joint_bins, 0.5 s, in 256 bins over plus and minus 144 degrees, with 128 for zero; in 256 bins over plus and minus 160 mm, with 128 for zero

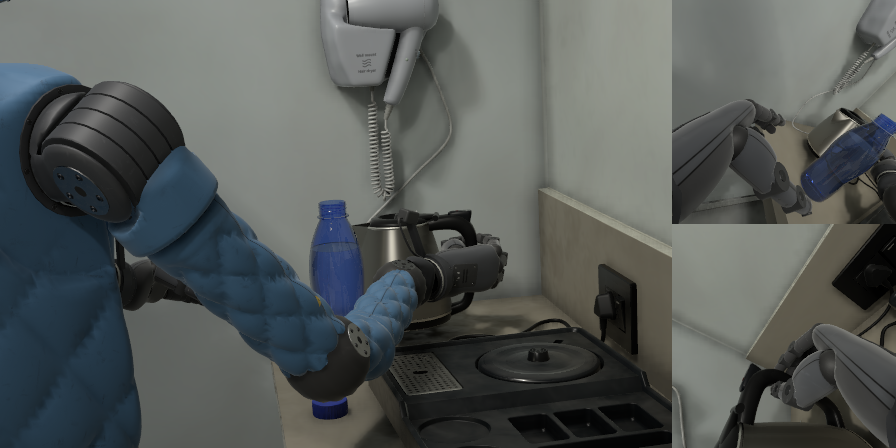R joints 41 15 -32 70 134 26 -7, 763 -188 141, 82 57 6, 57 -81 -15, 13, tips 17 31 123, 25 59 125, 6 63 124, -14 64 120. L joints 41 31 -81 131 -32 -87 152, 452 30 122, 63 -68 -37, -73 -68 0, 96, tips 17 13 121, 29 -106 123, 6 -107 125, -18 -107 121. Torso joints 334. Camera -579 -1041 483, 76 63 -19, 63 -78 -7

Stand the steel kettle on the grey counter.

126 126 129 125 115 126 140 0 128 128 128 128 128 128 128 128 128 128 128 128 128 128 128 128 128 128 128 255 128 128 128 128 128 128 128 128 128 128 128 128 128
